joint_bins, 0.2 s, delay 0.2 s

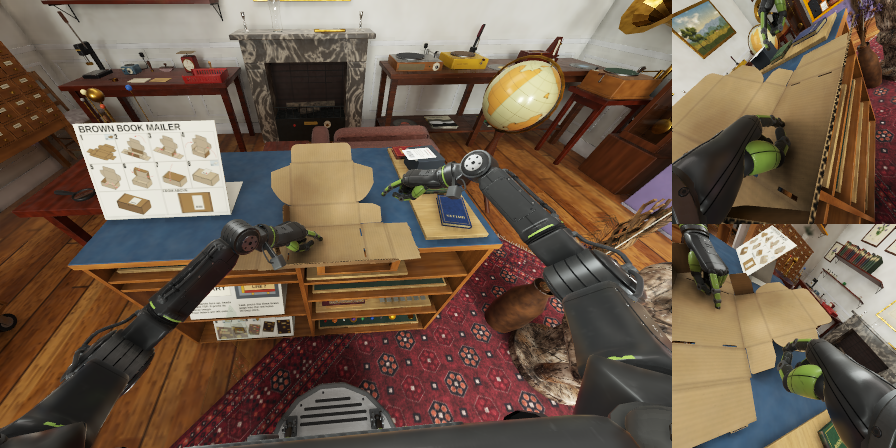R joints 57 43 -45 69 94 -61 -44, 609 -249 931, 12 18 -98, 60 77 22, 0, tips 33 78 95, 28 109 122, 5 40 64, -10 38 59, -22 37 55. L joints 34 30 -42 98 50 -56 -8, 515 69 837, 12 -14 -98, -66 73 -19, 0, tips 32 -78 95, 29 -112 121, 6 -40 64, -10 -38 59, -22 -37 55. Torso joints 419. Base. Head -4 47. Camera 99 -6 1393, 68 -5 -73, -7 -100 0

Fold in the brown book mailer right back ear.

127 116 130 105 129 132 111 0 128 128 128 128 128 128 128 128 128 128 128 128 128 128 128 128 128 128 128 128 128 128 0 128 128 128 128 128 128 128 128 128 128 128 128 128 128 128 128 128 128 128 128 128
